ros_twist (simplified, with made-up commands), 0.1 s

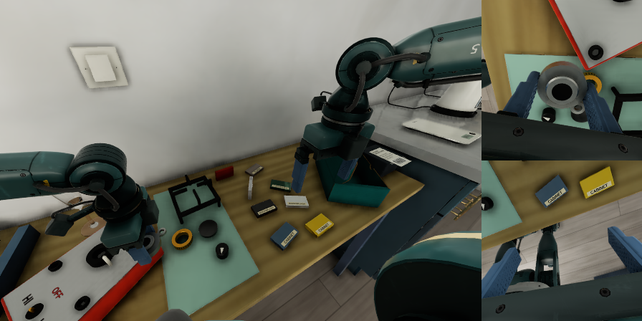R 310 -277 260, 0 0 -100, 0 -100 0, 110. L 368 98 133, 0 -1 -100, 100 -5 0, 55. Base. Camera 113 -29 492, 78 -27 -57, -33 -94 0

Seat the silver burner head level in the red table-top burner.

right_twist: {linear: {x: 0.000, y: 0.000, z: 0.000}, angular: {x: 0.00, y: 0.00, z: 0.00}}
right_gripper: {position: 0.110}
left_twist: {linear: {x: 0.044, y: 0.112, z: 0.031}, angular: {x: 0.00, y: 0.02, z: -1.37}}
left_gripper: {position: 0.045}
cmd_vel: {linear: {x: 0.000, y: 0.000}, angular: {z: 0.00}}
